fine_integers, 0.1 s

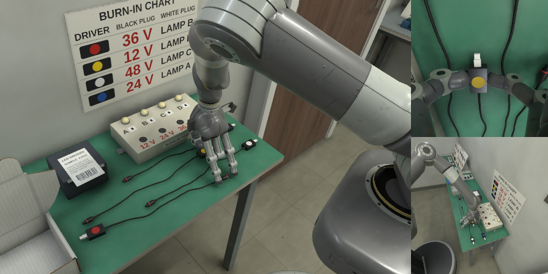R 550 -56 17, -3 1 -100, -96 29 3, 22, tips 0 -25 157, 30 106 171, 0 20 160, -30 112 168. Base. Camera 137 560 754, 42 -61 -67, -78 -62 8
54962,-5607,1722,18595,-25060,-364,2207,0,-2549,15732,3034,10626,17095,0,1988,15973,-3034,11153,16788,0,0,0

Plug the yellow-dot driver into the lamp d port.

55328,-6870,3436,18113,-25132,-93,721,0,-2358,15658,3034,10287,17244,0,1539,15769,-3034,11169,16786,14,0,1
